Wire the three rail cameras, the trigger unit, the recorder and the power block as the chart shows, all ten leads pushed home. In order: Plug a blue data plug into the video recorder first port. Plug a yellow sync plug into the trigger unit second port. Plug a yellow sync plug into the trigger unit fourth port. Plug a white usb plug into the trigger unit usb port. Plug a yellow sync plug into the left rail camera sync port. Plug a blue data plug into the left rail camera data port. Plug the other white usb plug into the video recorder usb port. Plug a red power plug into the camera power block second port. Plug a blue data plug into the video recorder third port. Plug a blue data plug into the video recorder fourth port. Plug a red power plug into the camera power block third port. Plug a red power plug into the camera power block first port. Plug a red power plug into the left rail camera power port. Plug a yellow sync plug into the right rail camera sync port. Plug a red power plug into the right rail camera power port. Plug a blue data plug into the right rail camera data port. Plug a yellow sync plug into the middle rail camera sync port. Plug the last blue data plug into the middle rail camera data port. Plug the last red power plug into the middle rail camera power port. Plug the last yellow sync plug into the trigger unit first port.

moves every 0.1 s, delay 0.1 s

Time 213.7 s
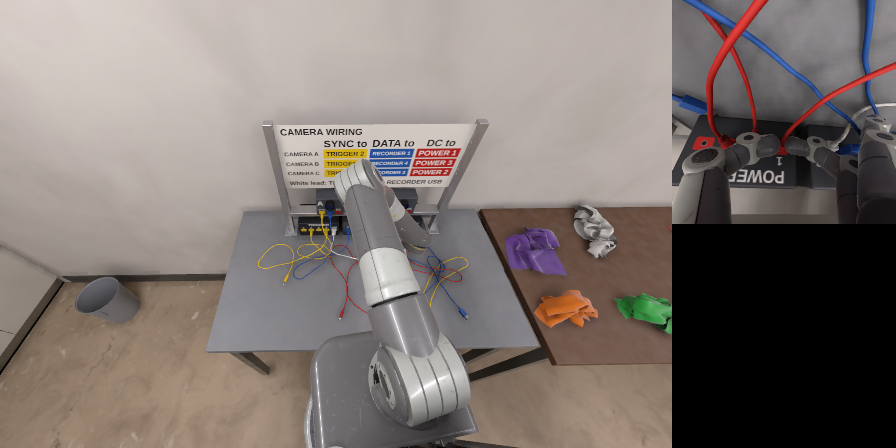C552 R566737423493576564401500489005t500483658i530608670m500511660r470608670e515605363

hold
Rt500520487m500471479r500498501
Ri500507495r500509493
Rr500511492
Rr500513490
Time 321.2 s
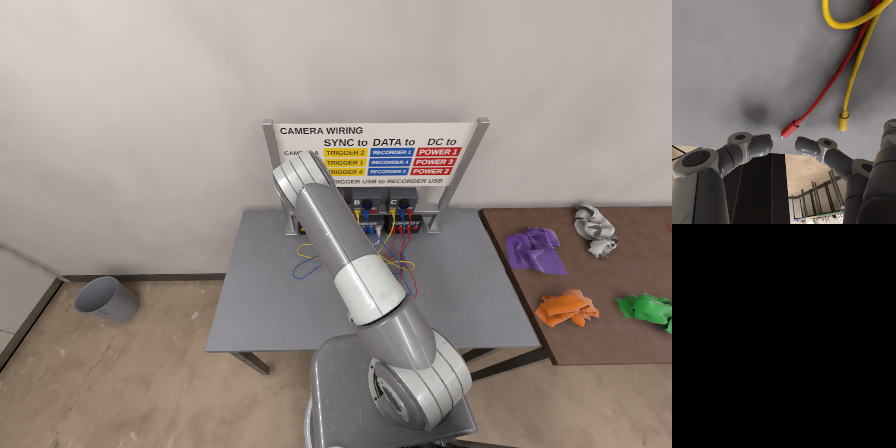C552 R534738328519589458597490524026t500474658i530625657m500523660r470624657e486585346

R507492510496521498500
R505495507497516498500
R502498504498508499500
hold
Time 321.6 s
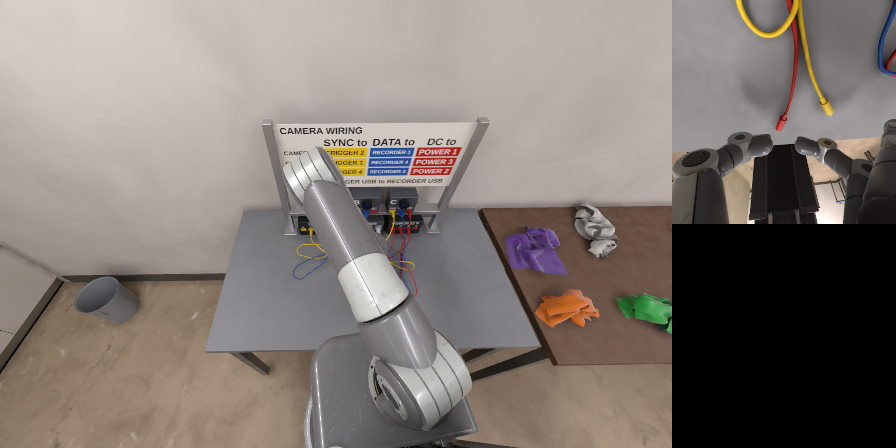C552 R537734332509586450599487496026t500474658i530625657m500524660r470624657e490586349

hold
hold
hold
R501505499500507500500t500505500m500495500
R502511498500514501500
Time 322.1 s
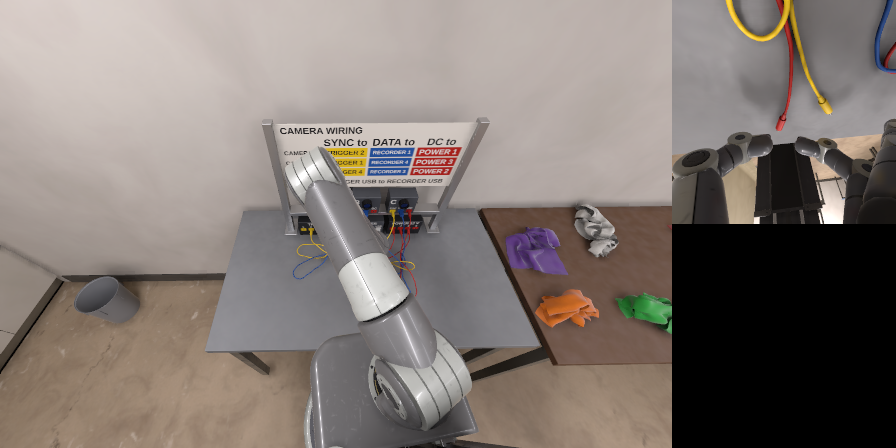C552 R537735332508586450599487495026t500474658i530625657m500523660r470625657e492587350

R503513497500514501500
R503512498500511500500t500504500m500497500
R501511499501507500500t500502498i500498502m500494497r500499501
R500511499501504500500t500501500i500500499m500499500r500500499
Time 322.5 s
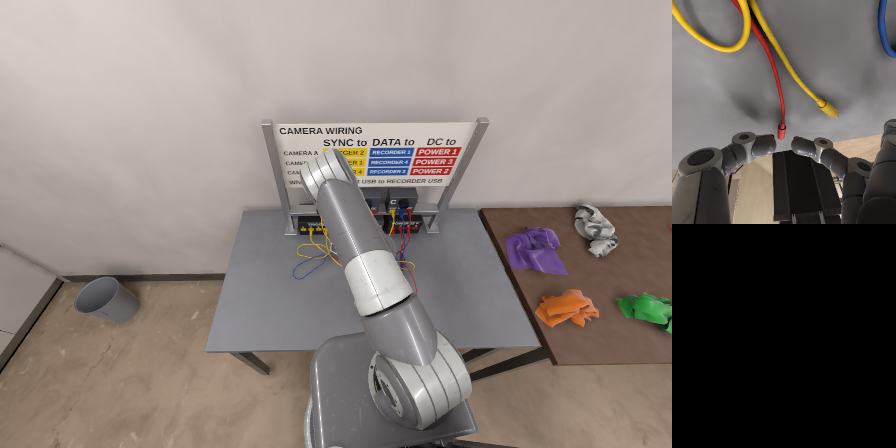C552 R537740331498586449596488476016t500479658i530625657m500518660r470624657e498592355

R500510500t500503498i500498502m500492497r500499501
R501508500500500500500t500509495i500495504m500485492r500496503
R500505500t500501500i500502498m500498500r500502498
Rt500498502m500506503r500503497
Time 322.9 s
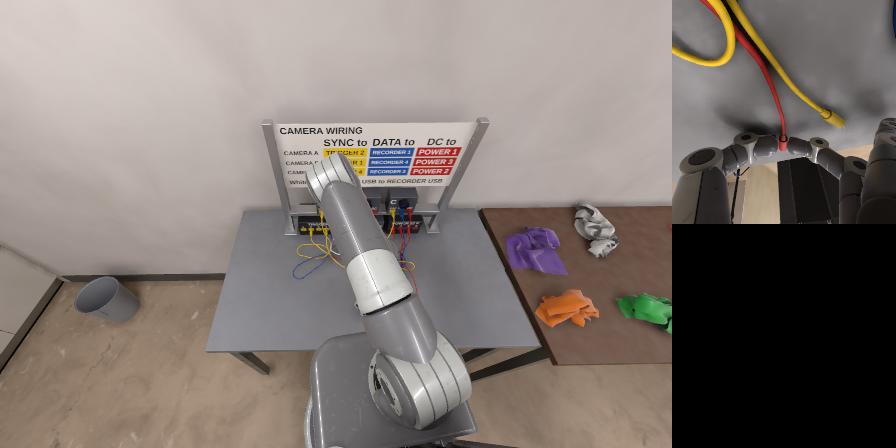C552 R538744331497586449596488474001t500484655i530620661m500508655r470621660e499595356

R500500500m500512507
Ri500502498
Rm500503501
Rt500505501m500495500
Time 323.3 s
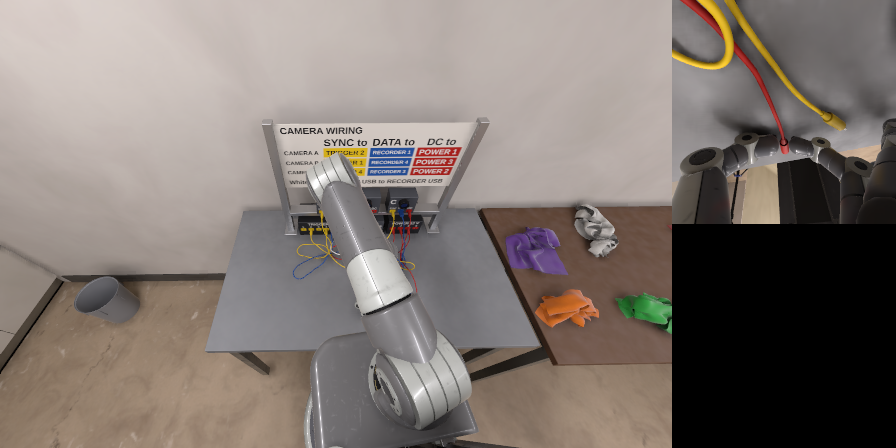C552 R538744331497586449596488474013t500481657i530624657m500518661r470624657e499595356

hold
hold
Rt500504500m500494499
Rt500503500m500498499
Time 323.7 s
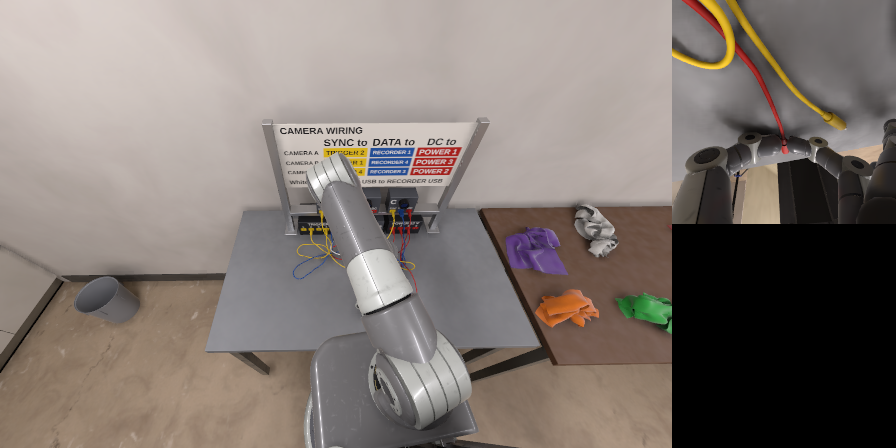C552 R537744331497586449596488474004t500486658i530624657m500513661r470624657e499595356

Rt500503498i500498502m500491495r500498502
Rt500510493i500494505m500481487r500493506
Rt500516488i500493506m500471479
Ri500492506m500471478r500492506
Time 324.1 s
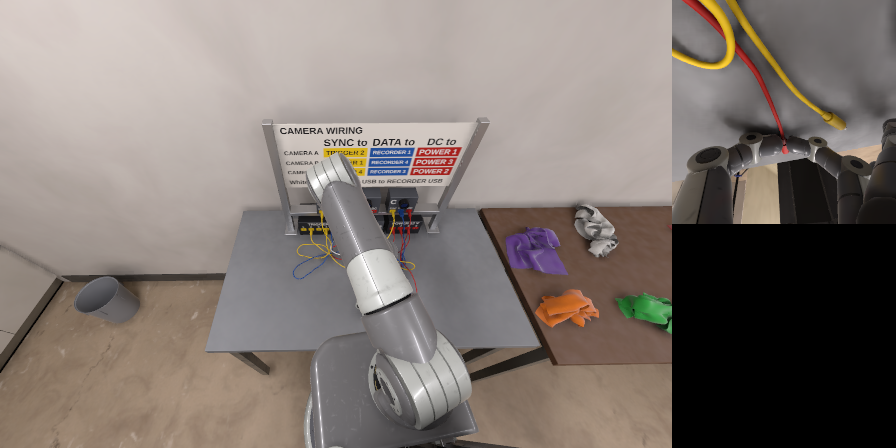C552 R537744331497586449596488474004t500486658i530621660m500513660r470621660e499595356

R500501500t500518488i500492506m500470478r500492506
Ri500492506r500492506
Ri500492505r500492505
Ri500492505r500492505
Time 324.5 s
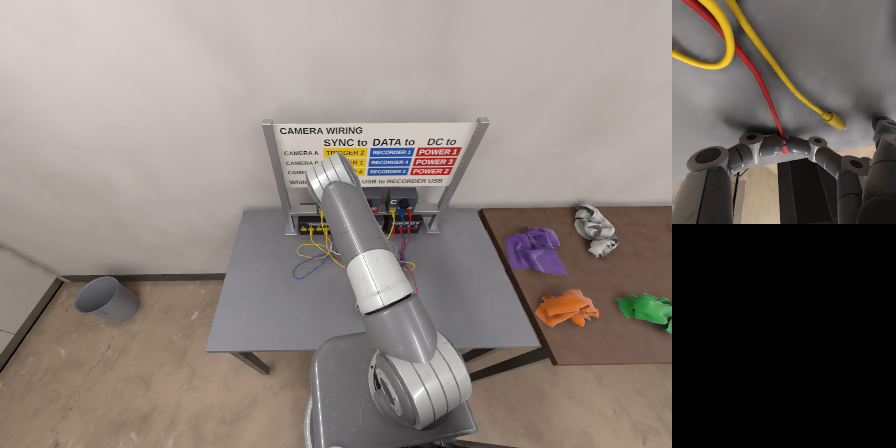C552 R537744331497586449596488474003t500486658i530615665m500513660r470612667e499595356

Ri500492505m500471479r500492505
Ri500492505m500476484r500492505
Rt500515490r500492505
Ri500492505r500494503
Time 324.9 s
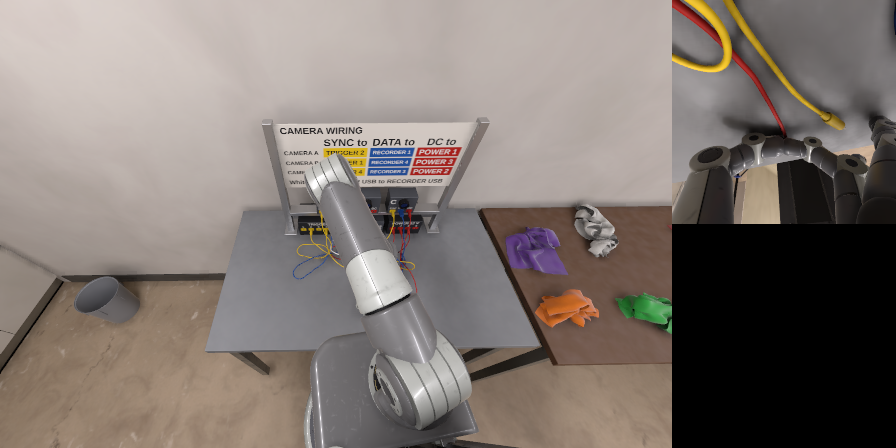C552 R538744331498586449596487474000t500490656i530613666m500506657r470602673e498595356

Rt500516490i500492505
hold
R500500500500500500500i500492505m500476483r500498501
Rt500515490r500497501
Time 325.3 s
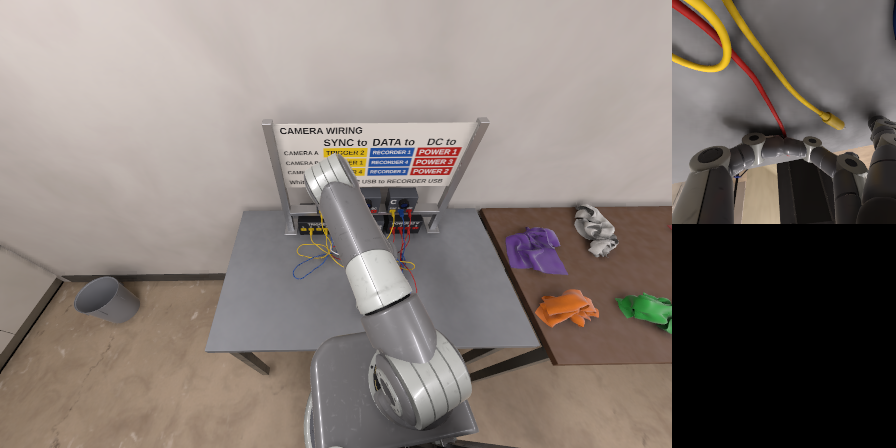C552 R538744331498586449595486473000t500490656i530612667m500506657r470598675e498595356

Ri500492505
Rt500516490i500492505m500475483
Ri500492505
Ri500492505
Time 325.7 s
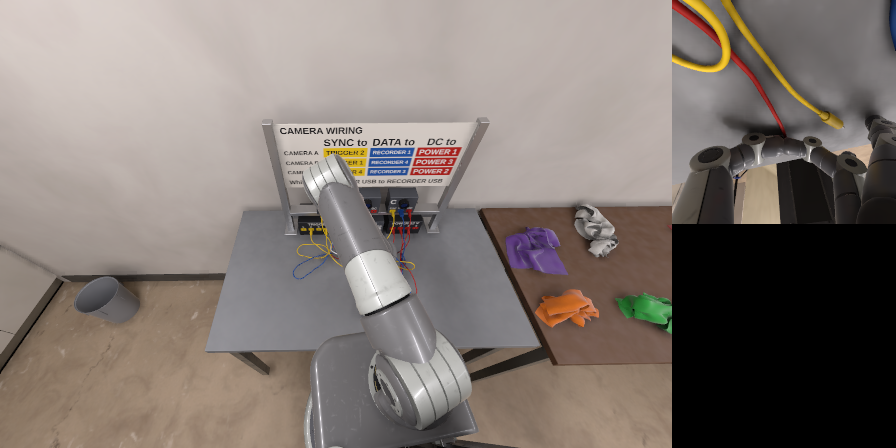C552 R538744331499586449595486473000t500490656i530609668m500506657r470594676e497595355

Ri500512492r500513494
Ri500516488r500518490
Ri500516487r500517490
Ri500510491r500517488
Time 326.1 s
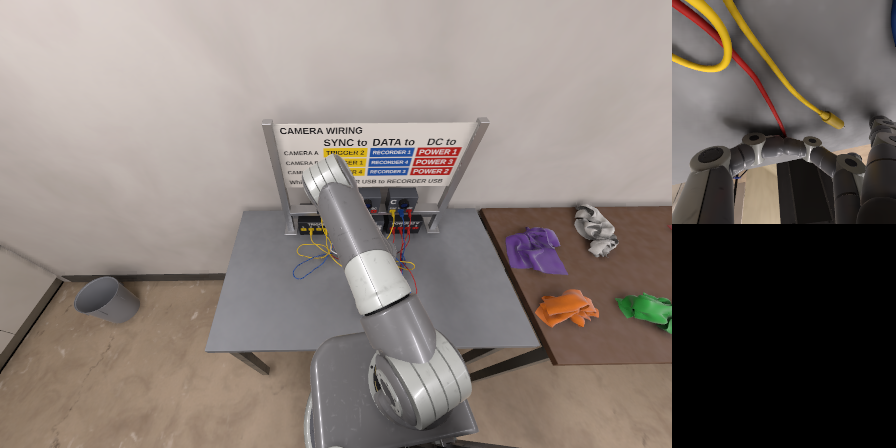C552 R538744331499586449595486474000t500490656i530621661m500506657r470607670e498595356

Rr500516487
Ri500506494r500513489
Ri500502497
hold
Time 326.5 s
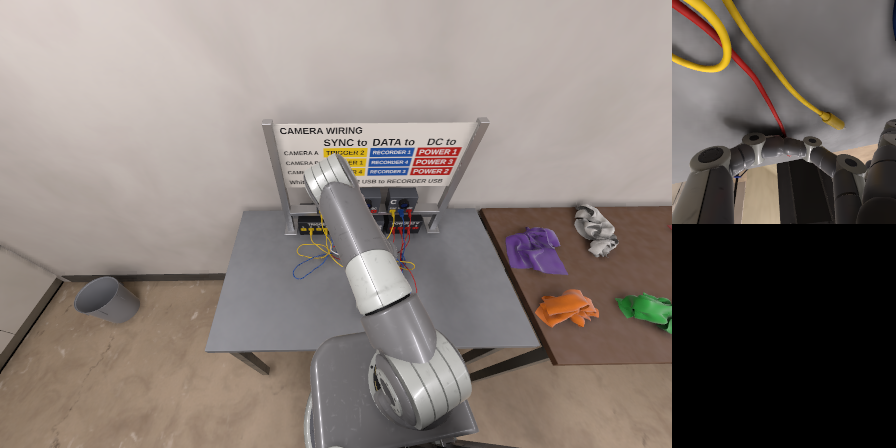C552 R538744331498586449595487474000t500490656i530626656m500506657r470624657e498595356

Ri500503497r500501499
hold
hold
R500501500500500501500t500492502i500502498m500507502r500499502
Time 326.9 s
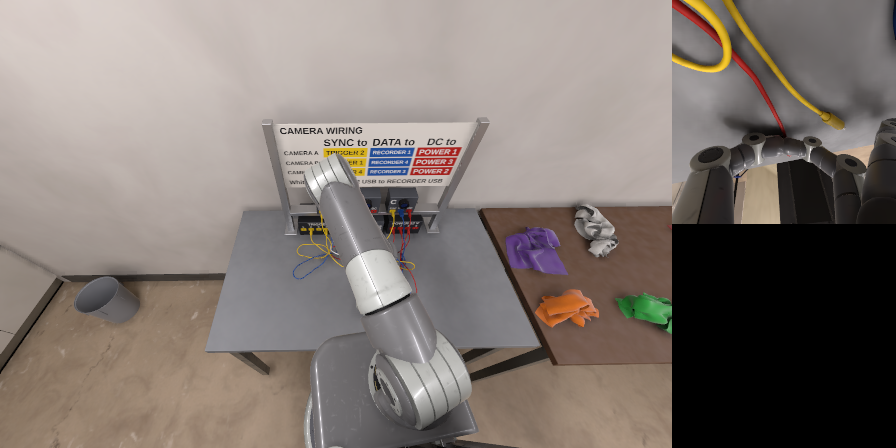C552 R538744331498586449596487474000t500490656i530625657m500506657r470626655e498595356

R499501500500500502500t500484503m500517503
R499501500500500502500
Rt500488502m500515502
Rt500491502m500509501
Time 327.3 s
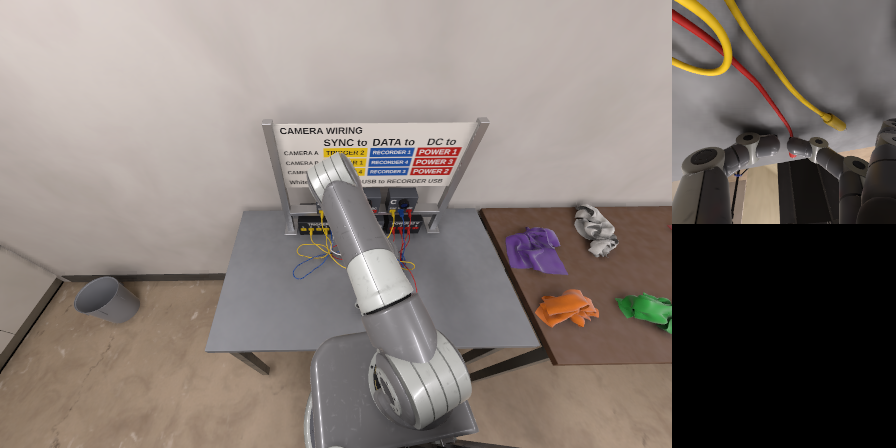C552 R537744331496586449596489474017t500479657i530624658m500519660r470625657e500595357

R499500500t500492502m500506501
R499495499t500493502m500504501
R500489499t500494500m500501500
R500484500t500500499m500498500
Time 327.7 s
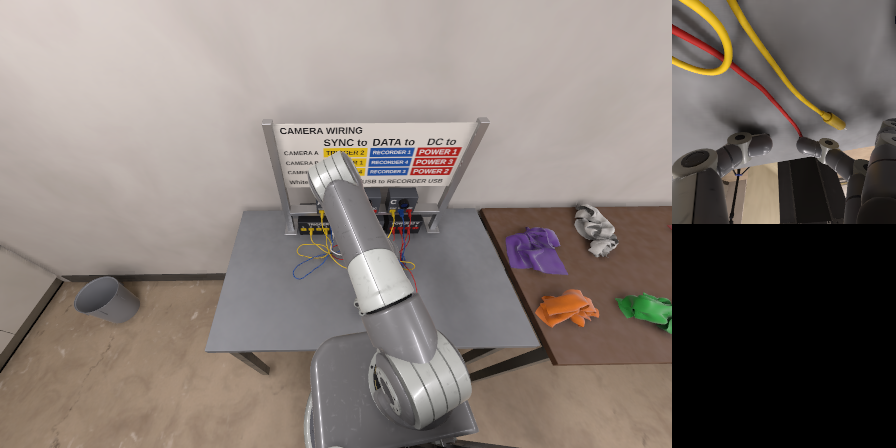C552 R537743331496586449596489473031t500472659i530623658m500526661r470625657e500593355

R501482500t500503499
R501484500
R500488499
hold
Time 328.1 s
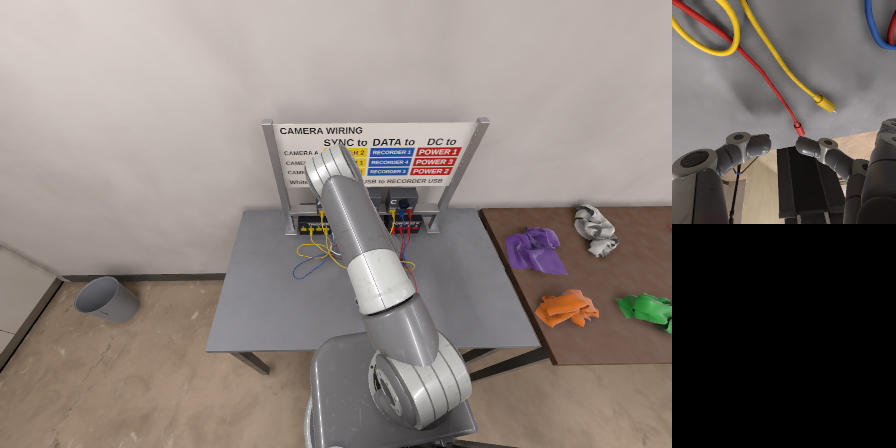C552 R537735331496586450596489473028t500473658i530623658m500524660r470625657e499586353

R500499500
hold
hold
hold
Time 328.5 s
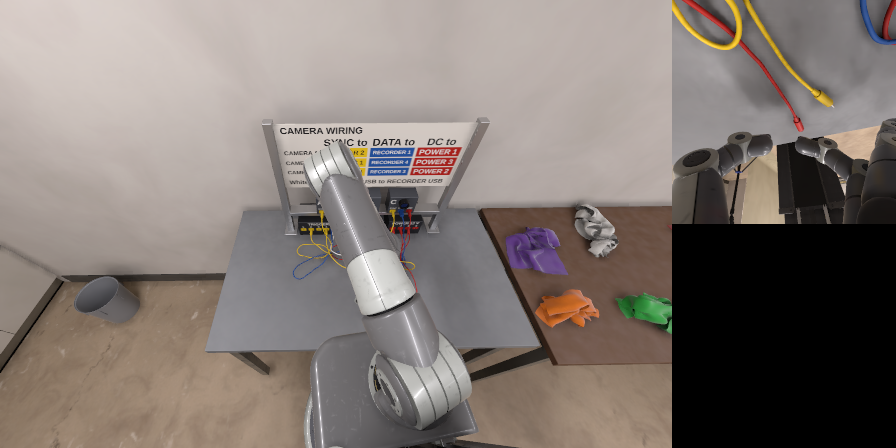C552 R537735331496586449596489474027t500474658i530623658m500524660r470625657e499586353

R503499498500493500500
R506499496500486500500
R508499494500481499500
R510500492500479499500
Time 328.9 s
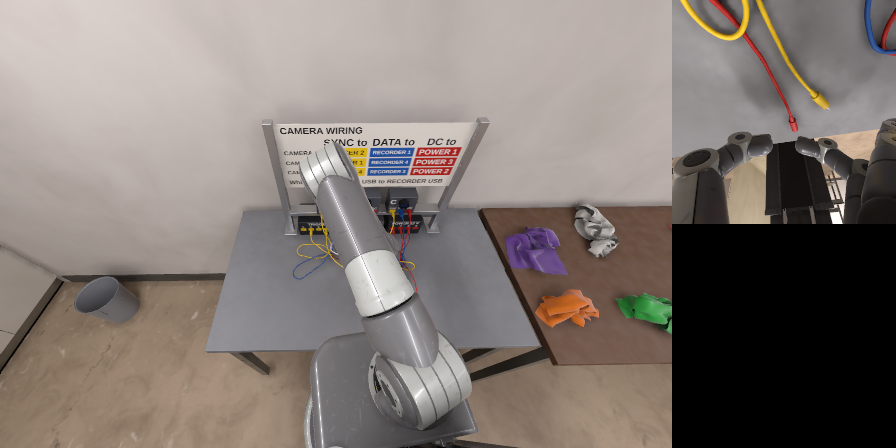C552 R540734329506586449599489492027t500474658i530623658m500524660r470625657e495586351

R508500493500482499500
R505499495500487499500
R502499498500493499500
R501500500
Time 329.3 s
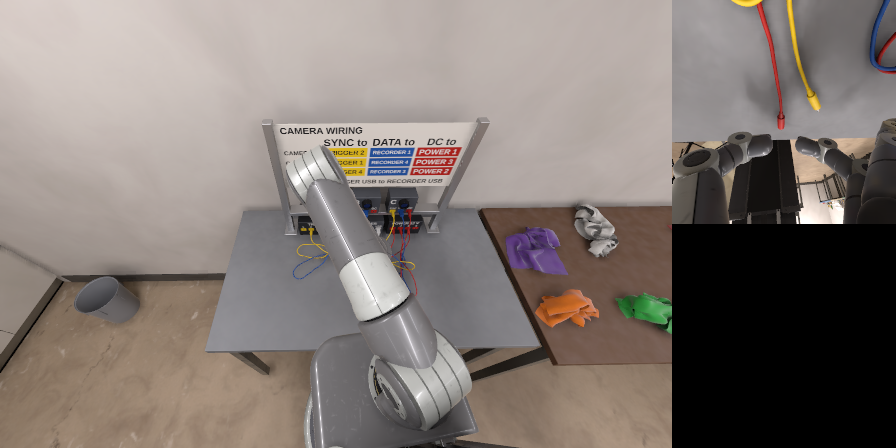C552 R543734327517586452598488512027t500474658i530623658m500524660r470625657e490586349

hold
hold
hold
R500508499t500502500i500501499m500495500
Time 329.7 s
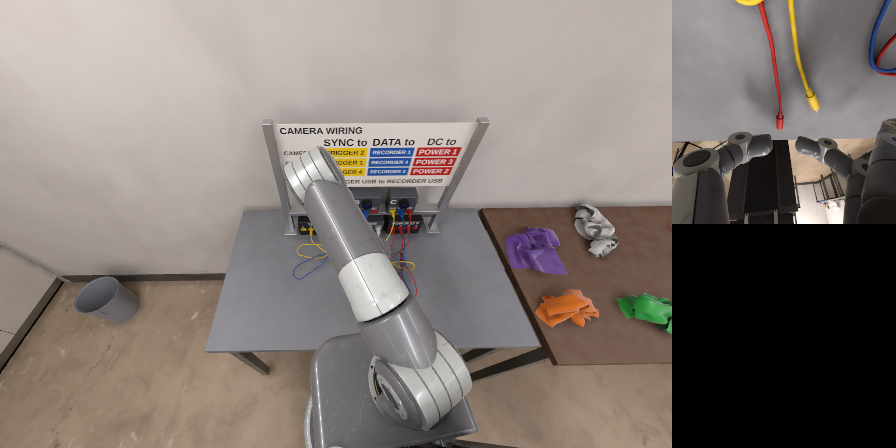C552 R543734327517586452598487512027t500474658i530623658m500524660r470625657e490586348

R500516499500501501500t500503500
R500519499m500495500
R501517499t500504500i500502498m500495500
R500514500500500500500t500504500m500495500
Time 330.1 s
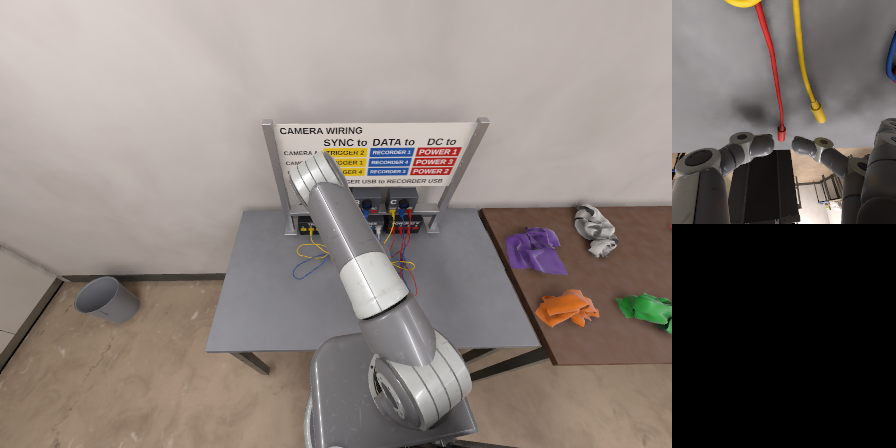C552 R543742327516586451599488512019t500477658i530622659m500519660r470625657e492593352

R499510500m500495500
R500505500t500504500m500495500
Rt500504500m500495500
Rm500495500
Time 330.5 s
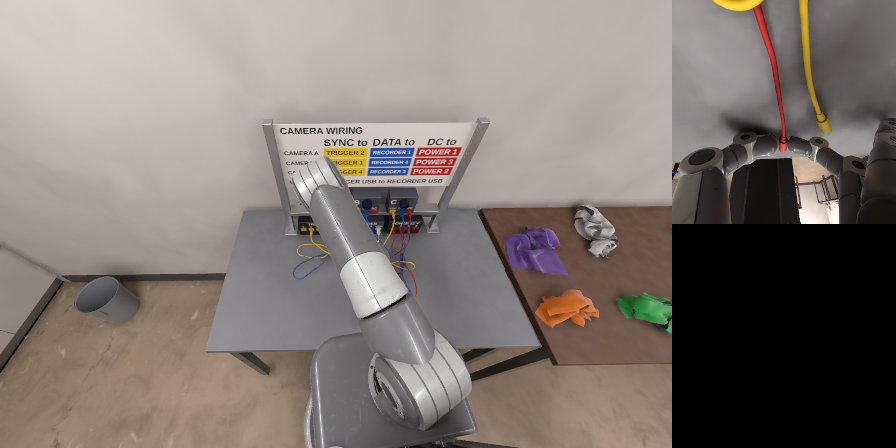C552 R543744327516586451599489512009t500481657i530622660m500513660r470625657e492595353

Rt500504501m500495500
Rt500504501m500495500
Rt500502498i500502498m500494496r500499501
Rt500509494i500499501m500483488r500494505
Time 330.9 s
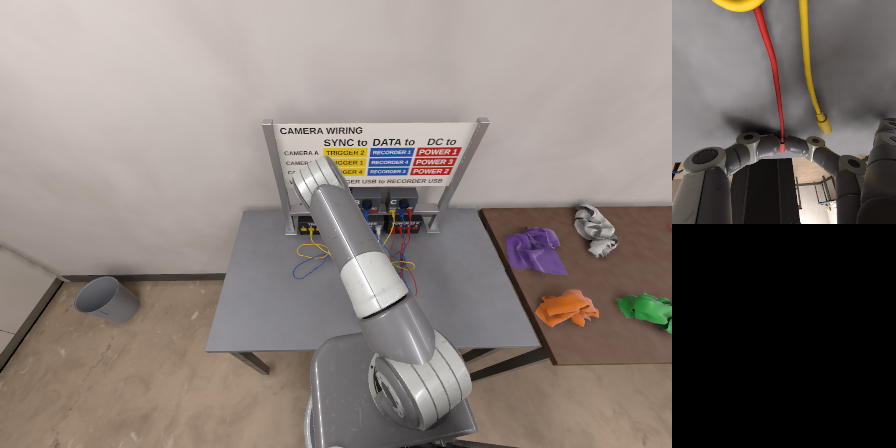C552 R543744327516586451599489512004t500483658i530622660m500511662r470625657e493595353

Rt500515489i500496504m500474479r500493506
Rt500518488i500493506m500472478r500493506
Rt500519488i500491507m500470477r500492506
Ri500508493r500508493
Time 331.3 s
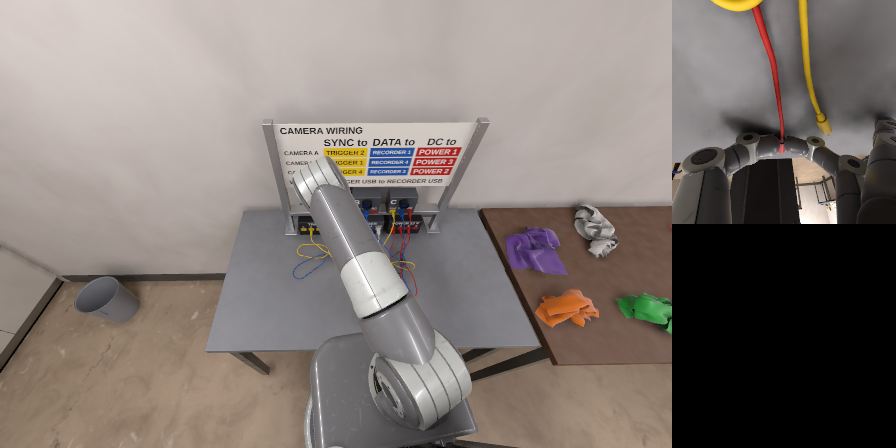C552 R543744327516586451599488512004t500483658i530617664m500510661r470617664e493595353

Ri500506494
hold
Ri500506494
Rr500501499
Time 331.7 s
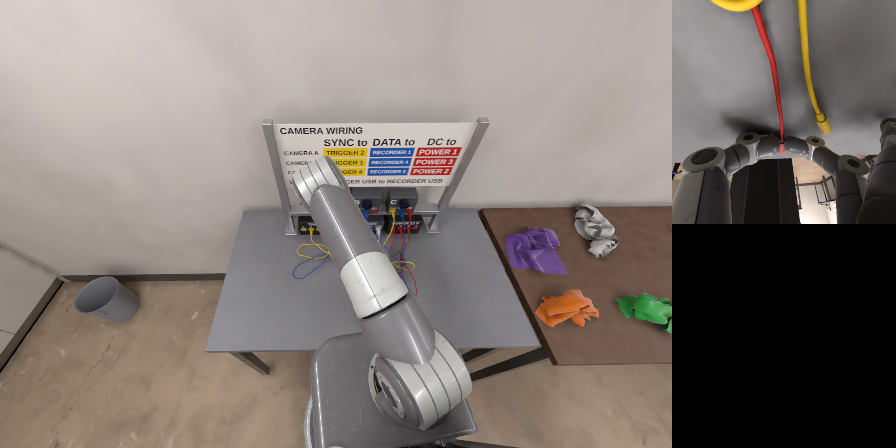C552 R543744327516586451599489512004t500483658i530623658m500510661r470626656e493595353

Ri500504497
hold
hold
hold
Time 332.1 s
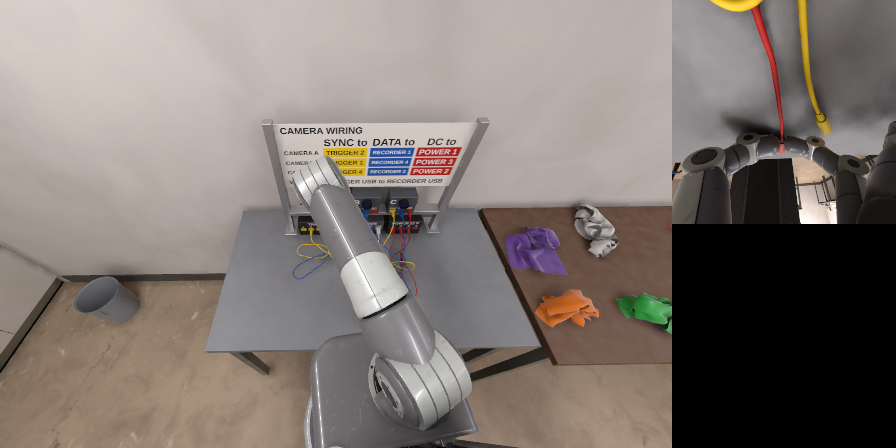C552 R543744327516586451599489512004t500483658i530627655m500510661r470626655e493595353

hold
R500491500500498500500
R500479500500495500500
R500465500500492499500
R499453501500488499500
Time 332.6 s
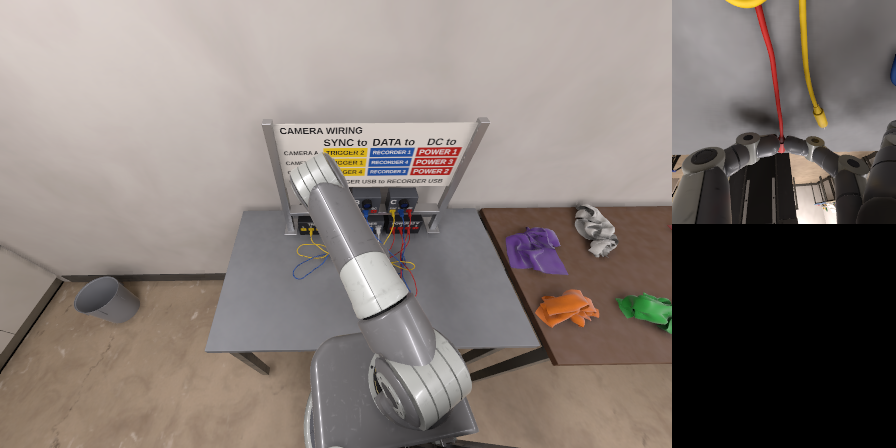C552 R543738327518586452598489517004t500483658i530627655m500510661r470626655e489586348

R498447506500482499500
R498448511499476499500
R498458517499472498500
R498470522500470497500
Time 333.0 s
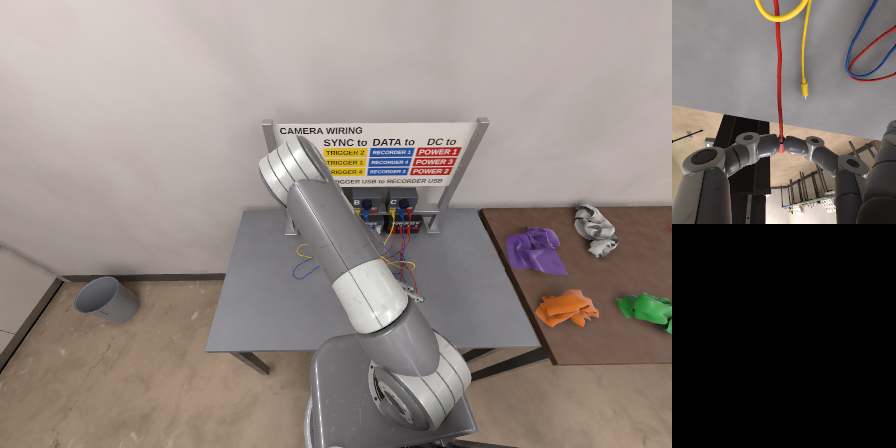C552 R543715331532586461588488545004t500483659i530627655m500510661r470626655e480567330

R498481525501469497500
R498490526502468497500
R499494527502468497500
R499495527502468498500
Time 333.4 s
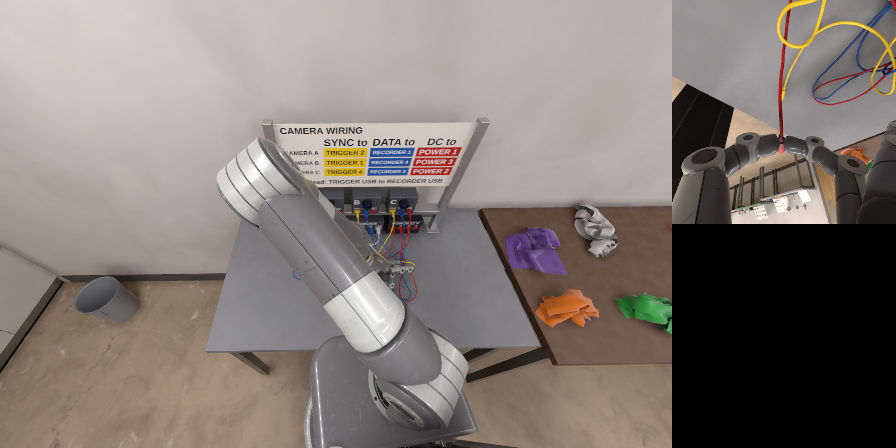C552 R542708342549586483557484581004t500483659i530627655m500509660r470626655e472564318

R499496527502468499500
R500496527503468499500
R500495528504468499500
R500495527503468500500
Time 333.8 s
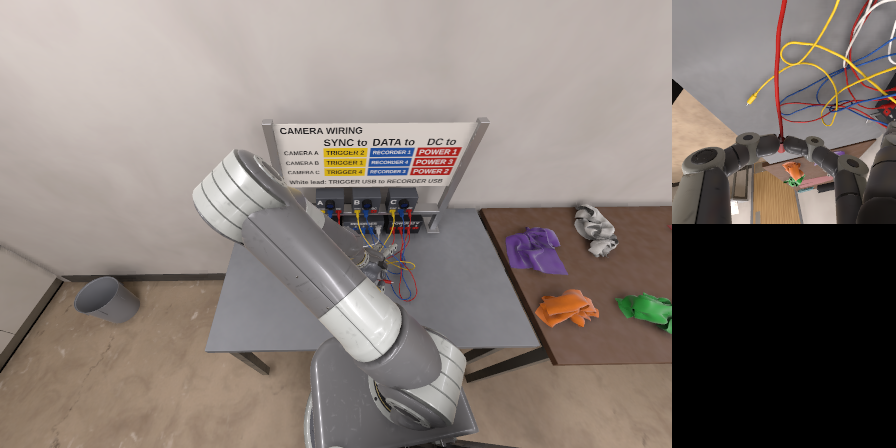C552 R542706355551585511512480597004t500482659i530627655m500509660r470626655e468563312

R501495527503468500500
R502495528503468501500
R501496527503468501500
R502496528503468502500
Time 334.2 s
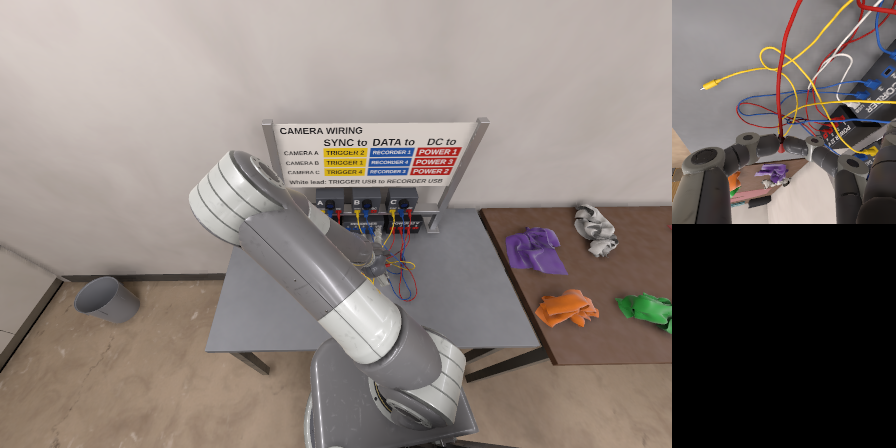C552 R542704368539585537465477591004t500482659i530627655m500509660r470626655e471563315

R502495528503468502500
R503495528503469502500
R503495529502469503500
R503495530501468503500e537502535
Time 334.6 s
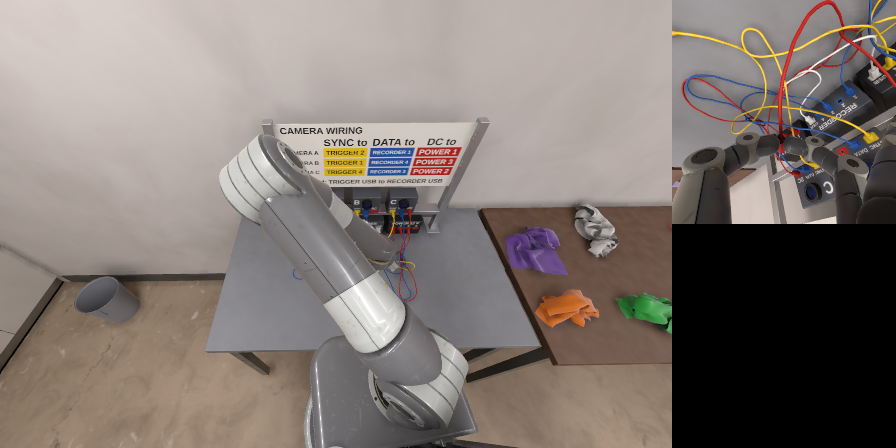C552 R542702381515584553428473563004t500482659i530627655m500509660r470626655e481563327

R504496530501468503500e537505534
R503496530501468504500e539506532
R502497533501469504500e537510530
R502500536500473503500
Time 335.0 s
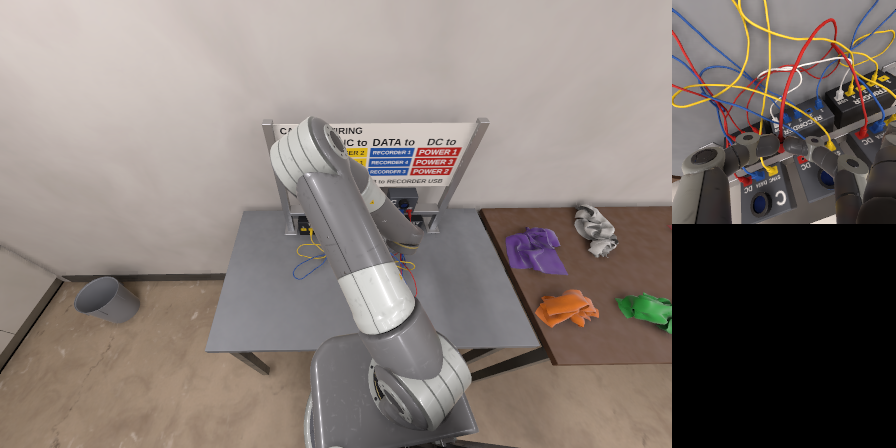C552 R542700394485583554408469522004t500482659i530627655m500509660r470626655e496566340

R500505536500481502500
R498509533500488502500
R497508525
R497506516
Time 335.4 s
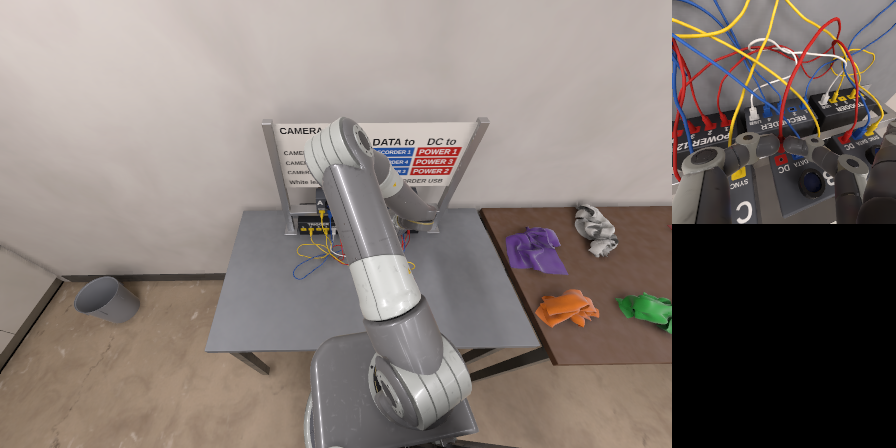C552 R541703409469583547406466497004t500482659i530627655m500509660r470626655e504572348

R499503508501500500500
hold
hold
hold
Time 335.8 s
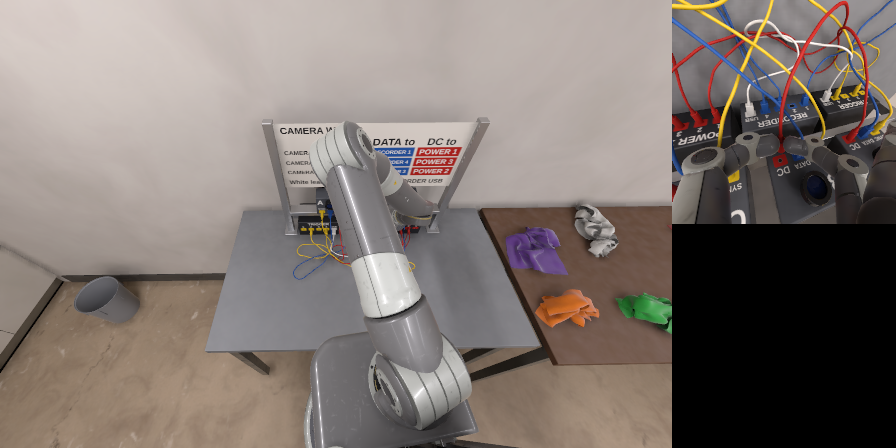C552 R541704412469582547406466497004t500482659i530627655m500509660r470626655e504573349

hold
hold
hold
R499499506499501500500e496503500
R499499512498502500500
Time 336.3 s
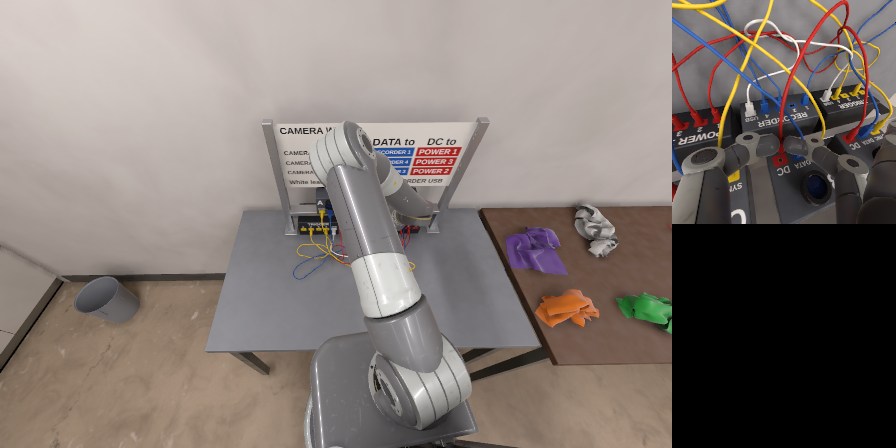C552 R540703413469582547406466497004t500482659i530627655m500509660r470626655e503574349

R499500515498502500500
R500500515498502500500
R500500512
R500499509
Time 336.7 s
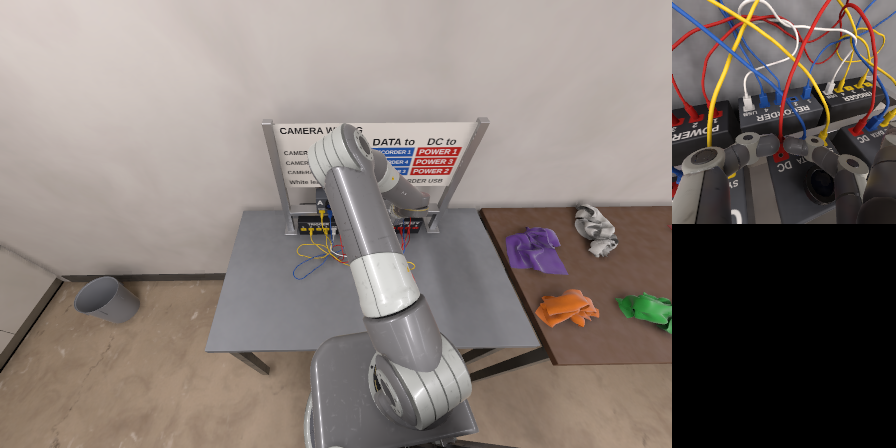C552 R540704419470584546406466501004t500482659i530627655m500509660r470626655e503575349

R500499507500498499500
R500500506500496500500
R499500505
hold
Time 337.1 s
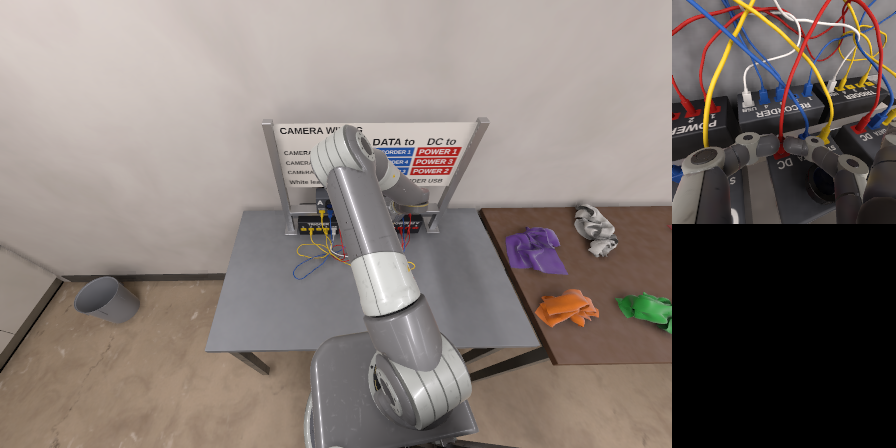C552 R540704421469584544406466498004t500482659i530627655m500509660r470626655e504576351

hold
R499500505501499500500
R499500508500497500500
R499499510500497500500
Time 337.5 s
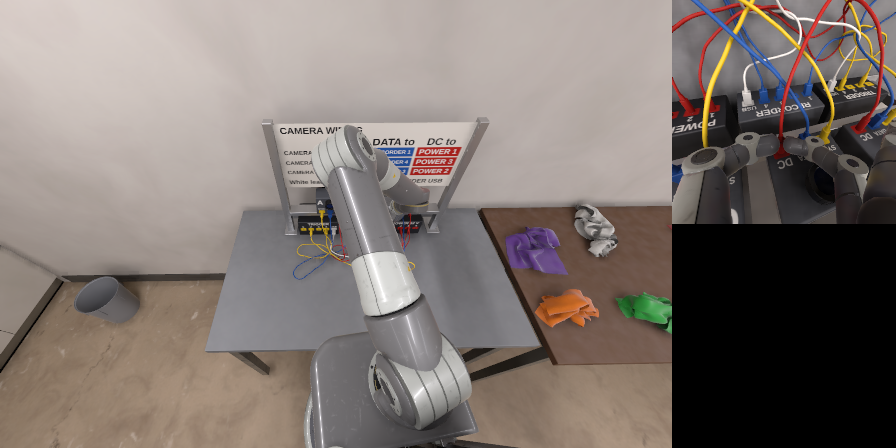C552 R540704422468584544406466496004t500482659i530627655m500509660r470626655e505577351

R498499511501498500500
R498500509501498500500
hold
hold
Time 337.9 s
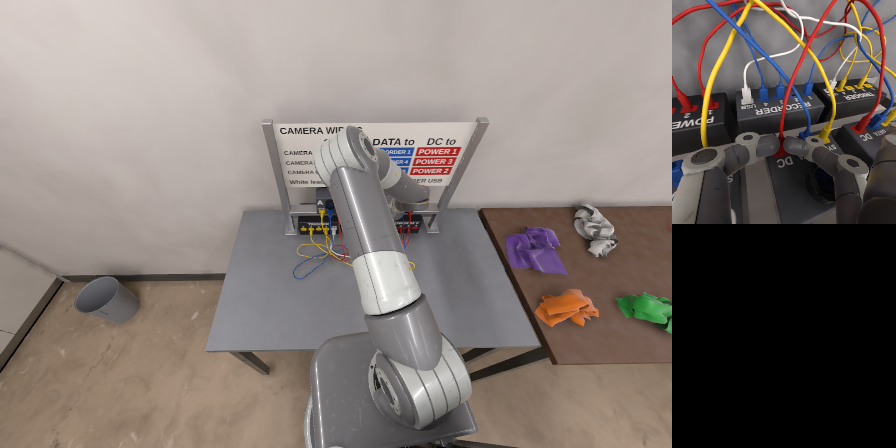C552 R540704423467584543406466494004t500482659i530627655m500509660r470626655e506577352

R498500504t500510494m500484490
R498499501t500500501m500499500
R498500500t500498500m500501500
R498499499t500497500m500503500
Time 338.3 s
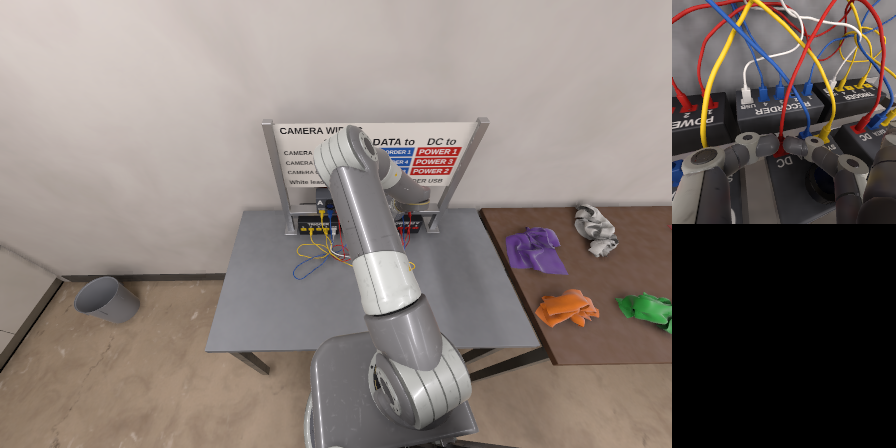C552 R540703423467584544406466494004t500482659i530627655m500509661r470626655e505577351

R500497491t500496500m500505500
R503492482t500492499m500510500e496491494
R507484470t500492499i500499501m500512500r500499501e497483489
R510479461500497500500t500495499i500498502e501475486
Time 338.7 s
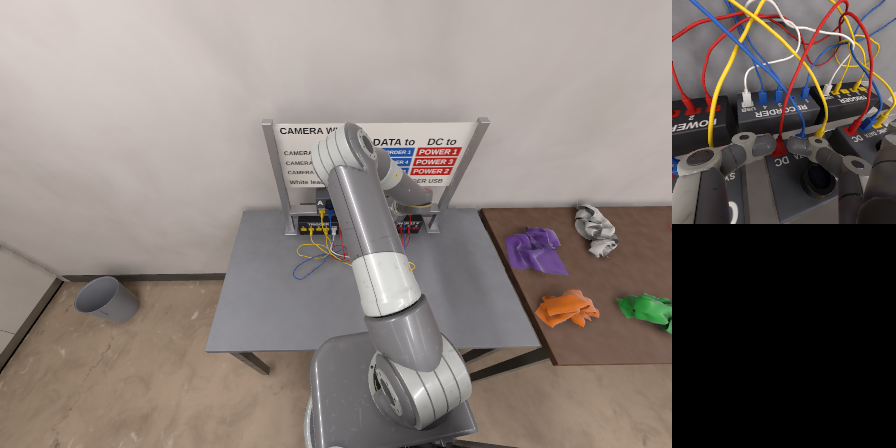C552 R542700415467584544406466494019t500475659i530627655m500518660r470626655e505572348

R510482459500487499500t500499500e509481492
R509489463500478499500r500499501e514492500
R507498471500472499500t500501500e516504508
R505504478500469499500e515511512
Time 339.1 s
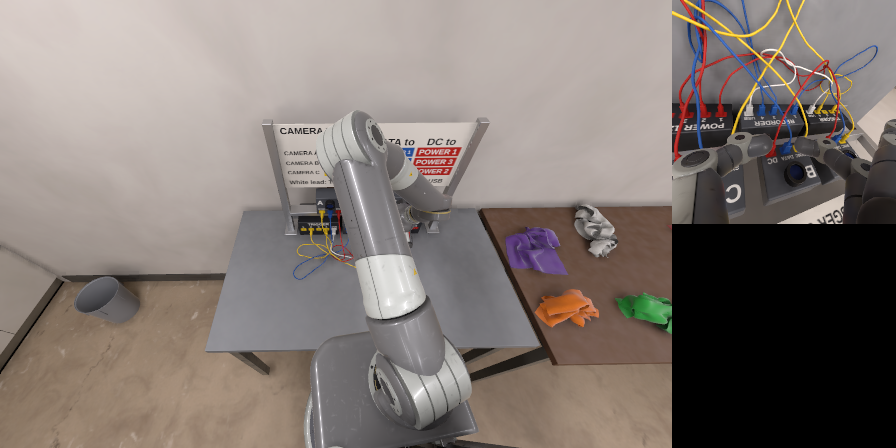C552 R545695399457584534411468466026t500474658i530625657m500523661r470625656e509568347

R504505481500468499500e513514513
R504506481500468499500e509515512
R504506481501468499500e506515510
R503506481501469499500e503515509
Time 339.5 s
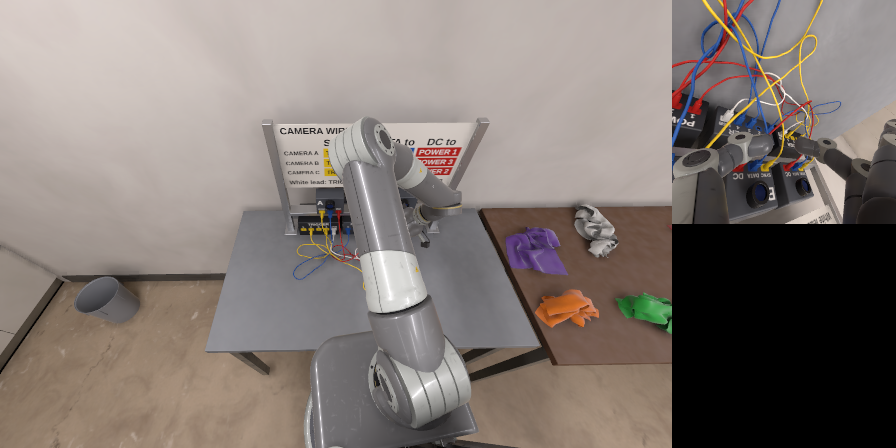C552 R546697389448585511437471428026t500474658i530625657m500523661r470625657e513574352

R503505481501469499500e500515508
R502505481502469500500e496514506
R502506481502469500500
R502506481501469500500
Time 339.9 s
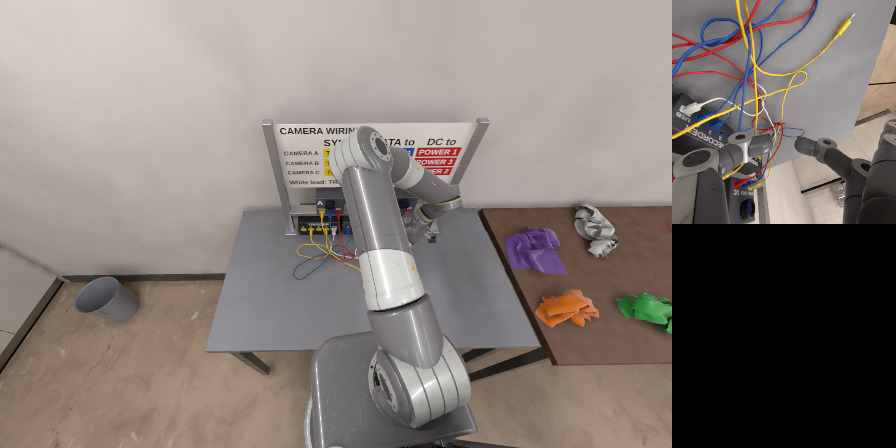C552 R548699380449585489478474406026t500474658i530625657m500523661r470625657e512581355

R501505481501469500500
R501505481502470500500
R501505481501470500500e478516499
R501506481501469500500e475518498
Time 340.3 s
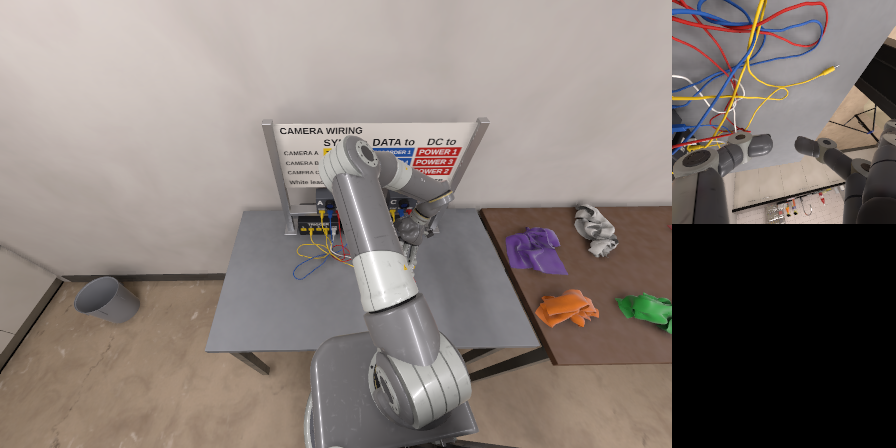C552 R549702371459585468525477406026t500474658i530625657m500523661r470625657e505587356

R501506481501469501500e475516496
R501505480501469501500e472515493
R501505480501469501500e468516490
R500505480501469501500e466516487
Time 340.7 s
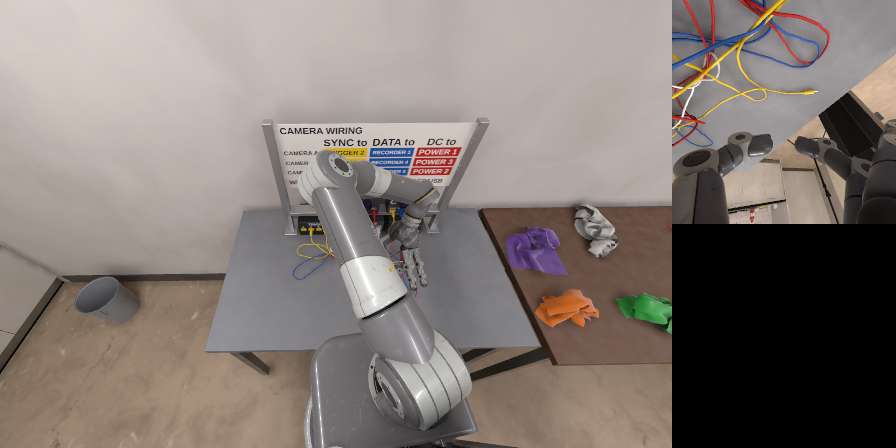C552 R550704362476586454567480428026t500474658i530625657m500523661r470625657e492594353

R500505480501469501500e467515485
R501505480500469501500e465515482
R500505479500469502500e464516479
R500505479500469502500e463516475
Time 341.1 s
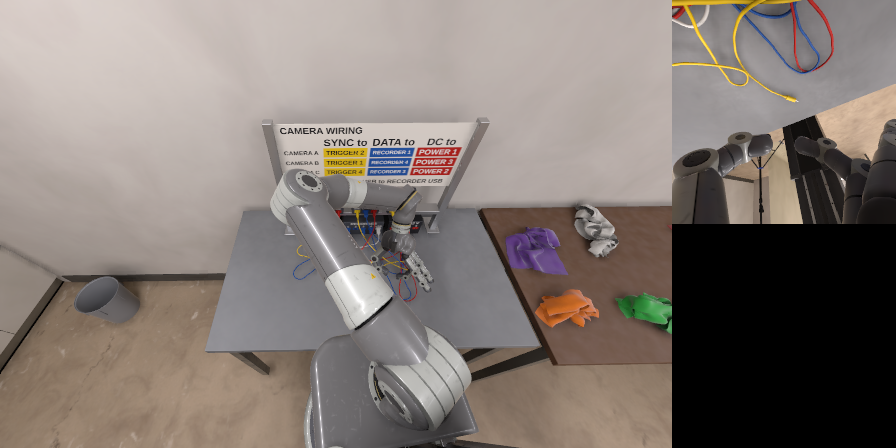C552 R550706353497586449593483467026t500474658i530625657m500523661r470625657e477601345

R500506479500469501500e464515472
R501507479500469501500e464516469
R501511480499469501500e465519467
R500518481499470501500e468523466
